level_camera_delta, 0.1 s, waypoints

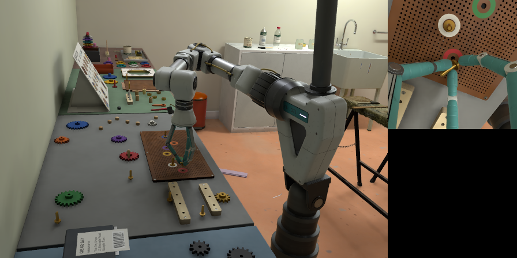R -5 578 1127, 3 100 2, 99 -3 16, 11, tips 0 -7 199, 15 8 200, -10 6 200. Base. Camera 625, 2 37 93, 100 -6 0

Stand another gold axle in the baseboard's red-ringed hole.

R501505499456494518489t500503499i500500500m505495497 B500500500
